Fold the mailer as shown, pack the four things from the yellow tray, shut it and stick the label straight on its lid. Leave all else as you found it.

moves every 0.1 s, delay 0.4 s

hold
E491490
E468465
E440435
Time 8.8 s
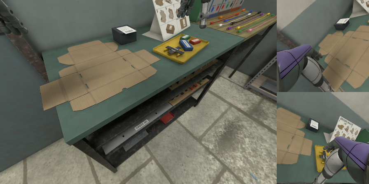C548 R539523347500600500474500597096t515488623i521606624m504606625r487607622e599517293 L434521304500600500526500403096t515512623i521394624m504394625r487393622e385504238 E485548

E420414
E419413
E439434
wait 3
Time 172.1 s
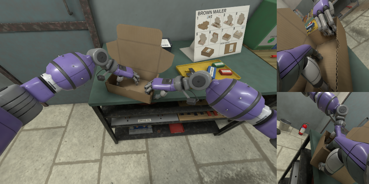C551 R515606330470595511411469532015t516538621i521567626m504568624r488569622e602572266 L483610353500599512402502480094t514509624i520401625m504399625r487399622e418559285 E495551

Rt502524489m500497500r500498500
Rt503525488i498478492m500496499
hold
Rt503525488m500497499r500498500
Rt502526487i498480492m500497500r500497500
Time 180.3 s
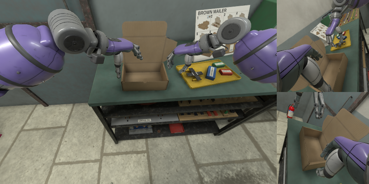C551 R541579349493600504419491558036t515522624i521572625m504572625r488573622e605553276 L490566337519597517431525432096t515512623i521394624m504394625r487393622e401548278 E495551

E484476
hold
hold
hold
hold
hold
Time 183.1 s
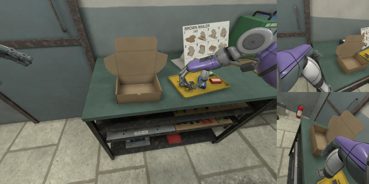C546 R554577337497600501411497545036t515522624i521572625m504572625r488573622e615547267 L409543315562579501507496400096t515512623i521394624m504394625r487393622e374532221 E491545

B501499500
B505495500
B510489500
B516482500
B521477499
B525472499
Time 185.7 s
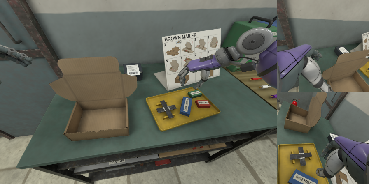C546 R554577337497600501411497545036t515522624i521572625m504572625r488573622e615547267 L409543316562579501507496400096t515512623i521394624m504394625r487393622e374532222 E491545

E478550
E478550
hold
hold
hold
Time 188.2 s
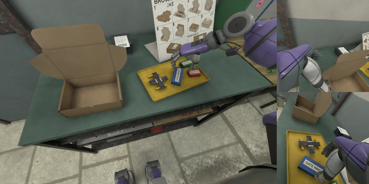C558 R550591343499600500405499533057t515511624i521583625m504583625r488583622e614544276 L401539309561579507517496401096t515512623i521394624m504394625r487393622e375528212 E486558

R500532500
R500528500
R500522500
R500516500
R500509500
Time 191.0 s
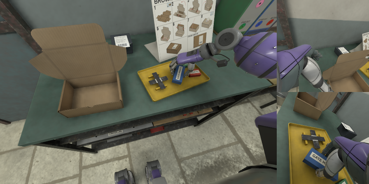C558 R550601343499600500406499533039t516519624i521573625m504573625r487573621e613548275 L401539309561579507517496401096t515512623i521394624m504394625r487393622e375528212 E486558

hold
hold
R479495494500499500500e496502506
R458491487500498501500t500523495e491507512
R448489483e487511516
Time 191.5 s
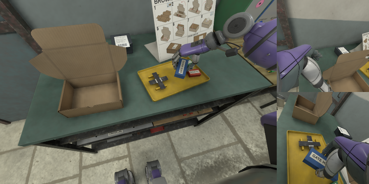C558 R550592343499600500406499533039t516519624i521573625m504573625r487573621e614545276 L401539309561579507517496401096t515512623i521394624m504394625r487393622e375528212 E486558

R447490481e484514517
R449490480500499500500e481515519
R449491479e478515520
R450493479
R450493478
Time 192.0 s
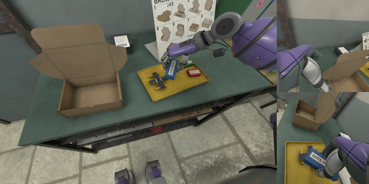C558 R534588338499600500405499531039t516519624i521573625m504573625r487573621e611547279 L401539309561579507517496401096t515512623i521394624m504394625r487393622e375528212 E486558

R451494478500501500500
R450494477
R450494479501501500500
R449493480
R448492483
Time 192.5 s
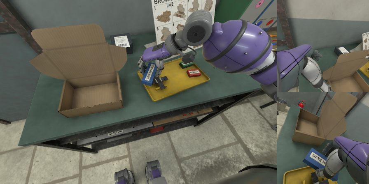C558 R508585327499600500405499530039t516520624i521573625m504573625r487573621e599555290 L401539310561579507517496401096t515512623i521394624m504394625r487393622e375528212 E486558

R448492485500500500500t499522494i500487497r501497500
R447493488
R448495490
R458508493
R470523495500499501500
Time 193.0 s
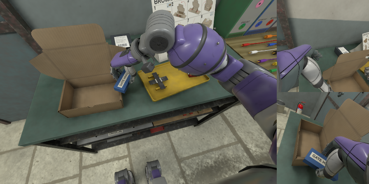C558 R482582317499600501405499532039t516520624i521573625m504573625r487573621e577563302 L401539310561579507517496401096t515512623i521394624m504394625r487393622e375528212 E486558

R485535498e495515492
R496540499e505516490
R501542500
R502541500
R501531500
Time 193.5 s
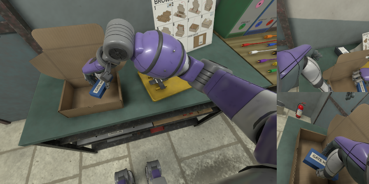C558 R460587313499600500405499531039t515520624i521573625m504573625r488573622e554566306 L401539310561579507517496401096t515512623i521394624m504394625r487393622e375528212 E486558

R501521500t501517497i499491498m500495499
R500509500500500500500t500506499i500497499m500498499r500499500
Rt500499500i500501500m500501500r500501500
Rt500499500r500502500
Rt500499500i500502500m500502500r500502500
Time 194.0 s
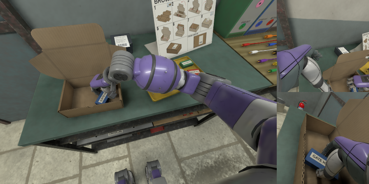C558 R460606313499600500405499531039t515520624i521573625m504573625r488573622e557574300 L401539309561579507517496401096t515512623i521394624m504394625r487393622e375528212 E486558

Rt500499500i500502500m500503500r500503500
Rt500495500i500506500m500506500r500506500
Rt500492500i500508500m500507500r500508500
Rt500494500
Rm500503500
hold
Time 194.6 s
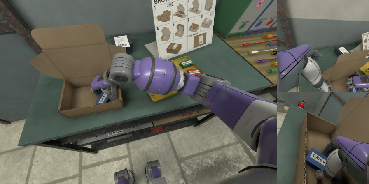C558 R460607313499600500405499531044t515517624i521575625m504576625r488576622e557575300 L401539309561579507517496401096t515512623i521394624m504394625r487393622e375528212 E486558

hold
Rt500501500
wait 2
R500490500
R500478500
R499462500
R501453500t500497500i500502500m500503500r500502500
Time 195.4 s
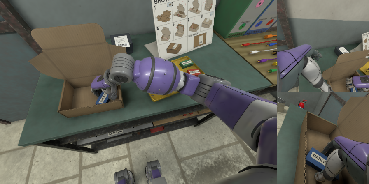C558 R460607313499600500405499531058t515510624i521583625m504583625r488584622e557575299 L401539309561579507517496401096t515512623i521394624m504394625r487393622e375528212 E486558

R506448502t500492500i500508500m500508500r500508500
R514453505500501500500t500487500i500513500m500513500r500513500
R528473509501501499500t501485500i500516500m500516500r500513499
R542494513501502499500t501485499i500512500m500515500r500511500
R550506514501503500500r500508500e551496488
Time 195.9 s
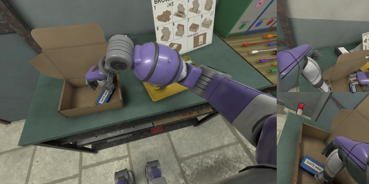C558 R461591313499600501405499531061t515509624i521585625m504585625r488585622e555570303 L401539309561579507517496401096t515512623i521394624m504394625r487393622e375528212 E486558

R552509512500503500500i500503499r500506500
R552509510500503500500r500504500
R552509510500504500500i500503499
R552508511500504500500
R552508513499504500500
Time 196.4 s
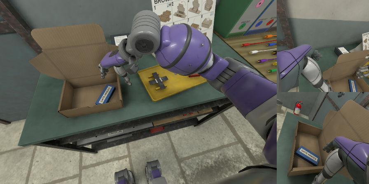C558 R479583318499600503406498534096t515489623i521603625m504606625r488603622e568563304 L401539309561579507517496401096t515512623i521394624m504394625r487393622e375528212 E486558

R551508517499503500500
R549508522499502500500
R546508527499501499500
R541507529
R526505520
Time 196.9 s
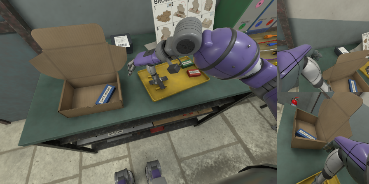C558 R506587324499600502408498540096t515488623i521605624m504606625r488607622e594559292 L401539309561579507517496401096t515512623i521394624m504394625r487393622e375528212 E486558

R509501508
hold
hold
R499501500499500500500
hold
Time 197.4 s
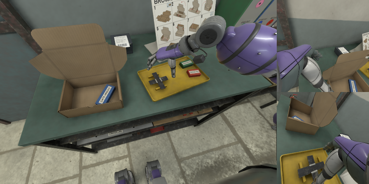C558 R524590335499600501409499541096t515488623i521605624m504606625r488607622e606552283 L401539309561579507517496401096t515512623i521394624m504394625r487393622e375528212 E486558

R500500500m500499500
Ri498500500m500485500r500492501
Ri496500500m500459488r500462496
Ri495500500m501446465r502438470
Rm502457453r502448450
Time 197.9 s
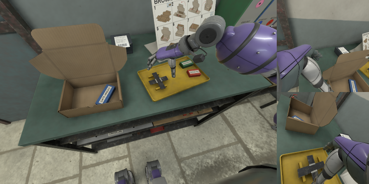C558 R524590336499600500409499541096t515488623i521605624m504606625r488607622e606552283 L401539309561579507517496401096t515512623i521394624m504394625r487393622e375528212 E486558

Rm502481464r503475455
Rm501495483
Rm500499495r501499492
Rr500501495
Rm500500499
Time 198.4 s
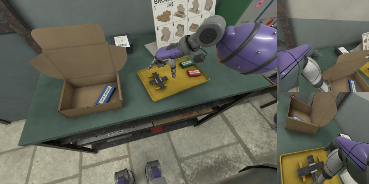C558 R524590336499600500409499541072t515488623i516604624m505546584r490541583e606552283 L401539309561579507517496401096t515512623i521394624m504394625r487393622e375528212 E486558

hold
hold
R500504500t499508501i499496501
R499508500t499513501i499491501
R499510499t500515501i500488501
R500510500t500512500i500493499
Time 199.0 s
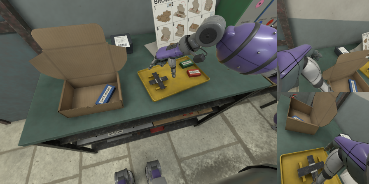C558 R524590336499600500409499541071t515488623i516603625m506544574r490541566e606552283 L401539309561579507517496401096t515512623i521394624m504394625r487393622e375528212 E486558

R500510500t500512500
R500510500t500506500i500495499
R500510500t500505500i500491500
R500510500t500501500i500498500
R499510500t500509499i500494500m500500498r500500498
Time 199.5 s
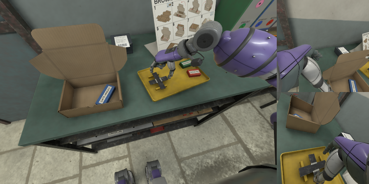C558 R524594336499600500409499541046t515506624i515589626m506544574r490541566e606553283 L401539309561579507517496401096t515512623i521394624m504394625r487393622e375528212 E486558

R499509500t500502500i500497500m500499500r500499500
R500509500t500504500i500493500m500500499r500500499
R500510500t500498501i500499500m500500501r500500501
R500513500t500498500
R500515500
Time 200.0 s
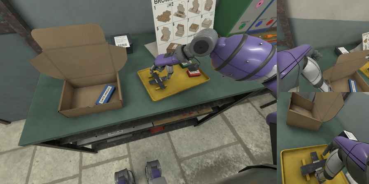C558 R524599336499600500409499541033t515515624i515582626m506544573r490541565e605555282 L401539309561579507517496401096t515512623i521394624m504394625r487393622e375528212 E486558

R500510500
hold
hold
Rt500503500i500497500
hold
